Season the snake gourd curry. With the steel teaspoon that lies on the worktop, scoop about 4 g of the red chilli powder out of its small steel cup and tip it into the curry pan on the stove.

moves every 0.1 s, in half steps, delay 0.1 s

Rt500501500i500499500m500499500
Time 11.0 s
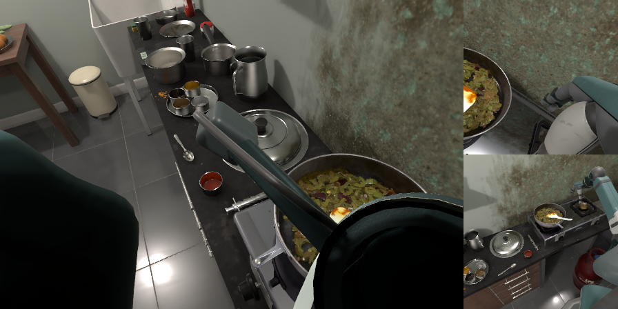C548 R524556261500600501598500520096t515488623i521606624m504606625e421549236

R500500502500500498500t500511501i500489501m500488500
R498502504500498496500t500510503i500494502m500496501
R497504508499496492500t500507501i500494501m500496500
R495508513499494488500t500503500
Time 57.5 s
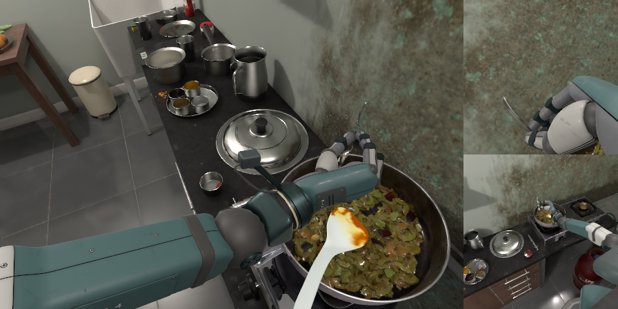C548 R537577324543510590589478460000t516539624i521553625m503550624e418550249

R413484550483488490500
R407486553482486488500
R407488553482486488500
R407490553484486488500
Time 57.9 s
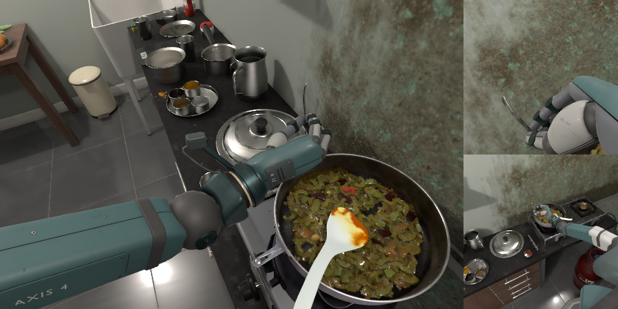C548 R519574334537518591589466471000t516539624i521553625m503550624e408544249

R407494551484486488500
R411510547488486485500
R414526542492486483500
R420548535496488482500t500513495i500492496m501496497
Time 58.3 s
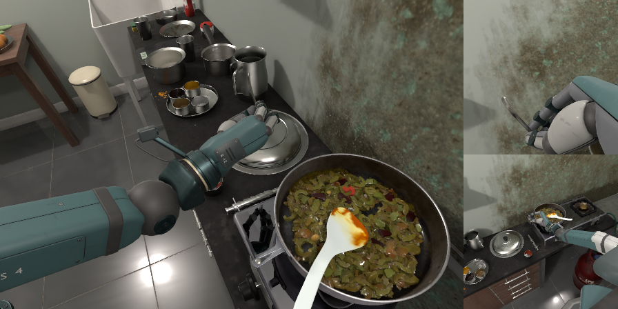C548 R500575343530524592588455483000t516539624i521553625m503550624e400540248

R423562529500488482500
R427572527504490479500
R427576527504490479500
R427578527504490479500
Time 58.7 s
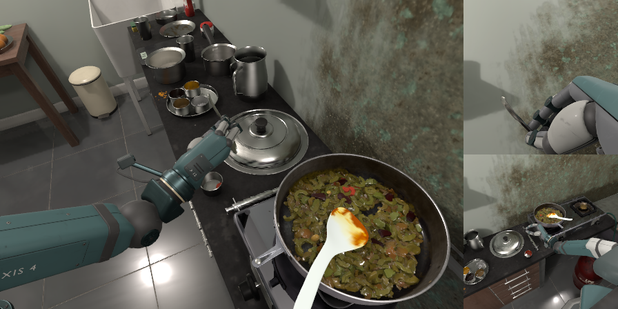C548 R482590350526519595580441490000t516539624i521553625m504551624e400543254

R429578526506490479500
R434582524506492481500
R440582521504492483500
R451576516505494487500
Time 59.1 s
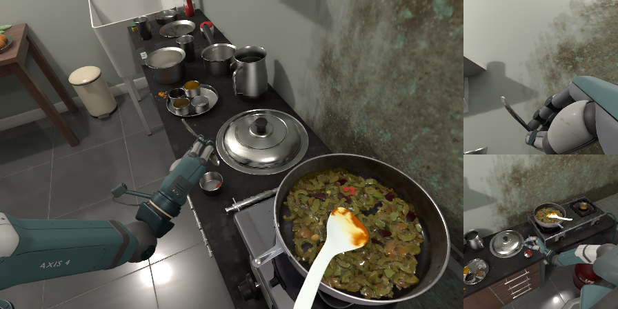C548 R470605354523513596572431492000t516539624i521553625m504551624e404548262

R467568510503496492500
R483552506502498496500
R492534503
R498516502
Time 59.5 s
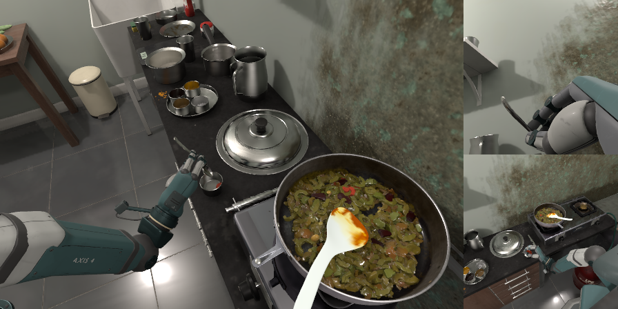C548 R464618355521511597569428493000t516539624i521553625m504551624e409557272

hold
R500500500
hold
R498500500
R498508500496500500500
R498518500492502501500
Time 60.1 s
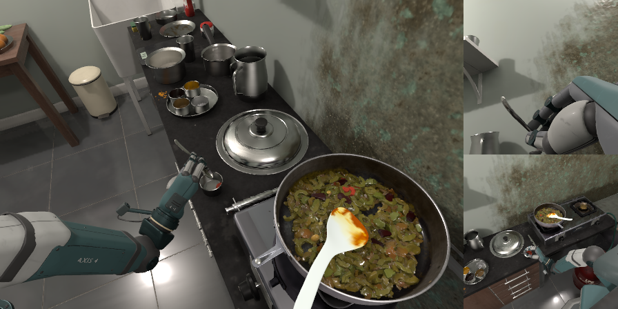C548 R463619356521511597569428493000t516539624i521553625m504551624e410558273

R500524498492502501500
R500528498494502501500
R500528500494502499500
R500524500496502496500
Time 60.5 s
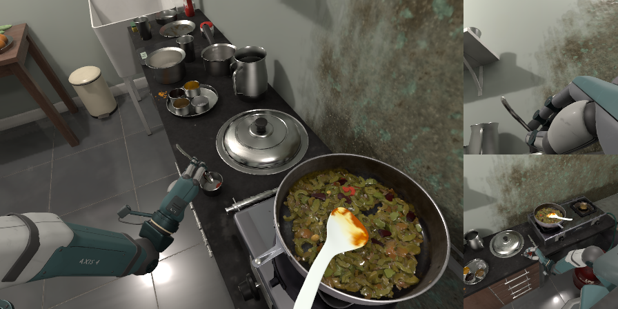C548 R463625356522516596569428497000t516539624i521553625m504551624e411560275

R500518502495504489500
R502512502490506481500
R502510504485508478500
R500508504485510474500
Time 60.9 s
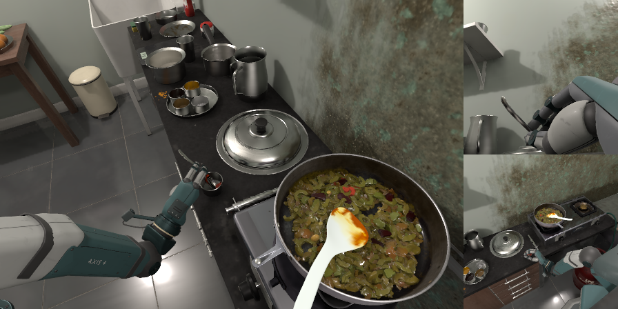C548 R464629356527520594561421499000t516539624i521553625m504551624e412563276

R501510506485510474500
R501510506483510476500
R497506506485508478500t499512495i499492497m501494497
R495502507488506479500
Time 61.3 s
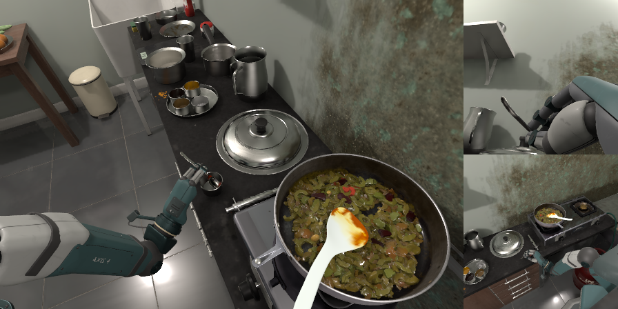C548 R465631357538525589545411505000t516539624i521553625m504551624e412564278

R493498509488506481500
R493494509486506482500
R493492507486506482500
R491492507486506482500
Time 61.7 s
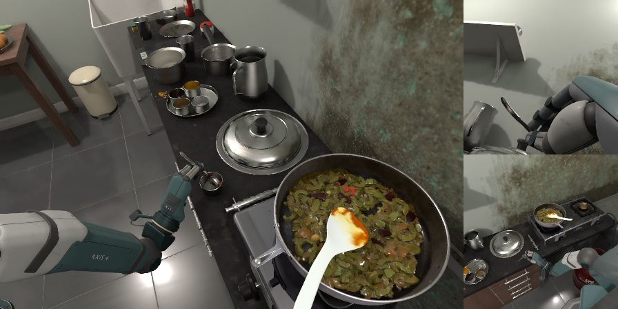C548 R464631358544527586534407511000t516539623i521553625m505551624e411564278

R489490509486506482500
R489488509486504482500
R491488507488504485500
R494490505493502489500
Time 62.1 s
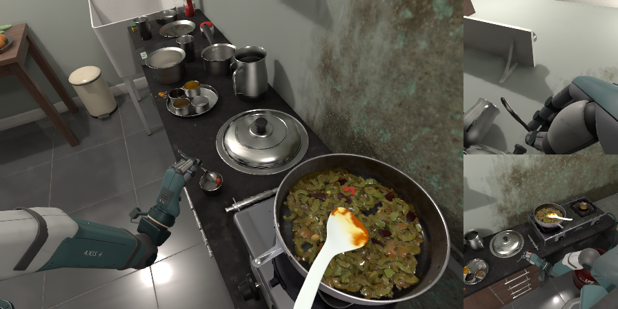C548 R462628360553529580520404521000t516539623i521553625m505551624e409561277

R496494502495502494500
hold
hold
hold
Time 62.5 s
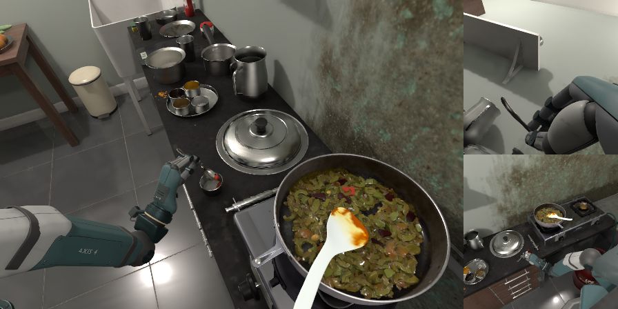C548 R461627360554529579517404524000t516539623i521553625m505551624e408560277

hold
hold
R500496500498500498500
R500488502496502496500
